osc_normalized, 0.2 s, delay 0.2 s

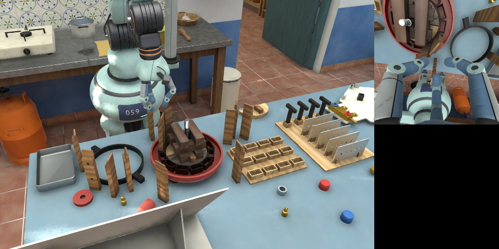R 384 8 210, 2 4 -100, -36 -93 -4, 33, tips 0 -24 147, 21 13 147, -21 12 147. Base. Camera 1129 -180 687, -75 29 -59, 36 93 1

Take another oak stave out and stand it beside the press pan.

[0.012, 0.000, -0.010, 0.002, 0.000, -0.023, 0.53, 0.000, 0.000, 0.000, 0.000, 0.000, 0.000, 0.000, 0.000, 0.000, 0.000, 0.000, 0.000]
